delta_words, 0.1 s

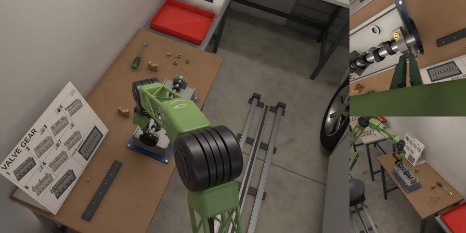R -10 1062 691, 0 100 0, -52 0 -86, 9. Base. Camera 1205, 9 81 58, 99 -11 0

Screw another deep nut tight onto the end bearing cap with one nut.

R right 1 away 1 cw 10 close 9 B500500500
